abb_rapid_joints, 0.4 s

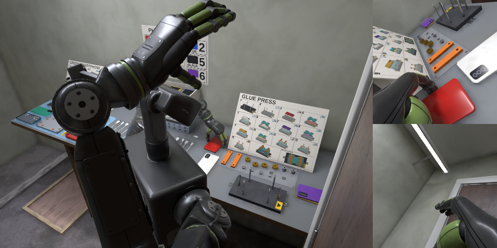R joints 51 140 51 91 -55 73 -140, 56 -196 771, 91 15 -39, 39 4 92, 96, tips 15 -12 123, 21 106 124, 4 106 125, -13 107 122, -28 104 102. L joints 53 66 -62 75 113 -62 -67, 487 391 15, 0 -1 -100, -48 88 -1, 70, tips 15 -2 124, 23 -87 126, 7 -87 125, -9 -41 58, -21 -41 52. Torso joints 444. Base. Camera -182 -570 920, 38 74 -55, 87 -48 -4
T_ROB_R: MoveAbsJ [51.4,139.7,51.4,91.1,-55.2,73.5,-139.6], vmax, fine, tool0;
T_ROB_R: g_MoveTo 96.0;
T_ROB_R: Set_thumb [14.9,-12.0,123.1];
T_ROB_R: Set_index [21.1,105.7,124.2];
T_ROB_R: Set_middle [3.9,106.3,125.3];
T_ROB_R: Set_ring [-12.6,106.7,121.6];
T_ROB_R: Set_little [-28.1,104.4,102.2];
T_ROB_L: MoveAbsJ [53.1,66.1,-62.0,74.7,112.9,-61.6,-66.9], vmax, fine, tool0;
T_ROB_L: g_MoveTo 69.5;
T_ROB_L: Set_thumb [14.9,-2.4,124.2];
T_ROB_L: Set_index [23.5,-86.7,125.6];
T_ROB_L: Set_middle [6.5,-87.2,125.1];
T_ROB_L: Set_ring [-9.5,-40.6,57.7];
T_ROB_L: Set_little [-21.4,-41.2,52.0];
Set_torso [443.9];
Set_base [0.0,0.0,0.0];

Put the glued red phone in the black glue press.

T_ROB_L: MoveAbsJ [54.1,66.9,-61.4,75.8,112.7,-62.7,-65.7], vmax, fine, tool0;
T_ROB_L: g_MoveTo 54.9;
T_ROB_L: Set_thumb [15.9,-28.3,122.9];
T_ROB_L: Set_index [22.6,-75.5,125.3];
T_ROB_L: Set_middle [6.4,-76.0,123.7];
T_ROB_L: Set_ring [-10.5,-41.5,56.9];
T_ROB_L: Set_little [-21.1,-41.2,51.8];
Set_base [-0.1,0.0,0.0];
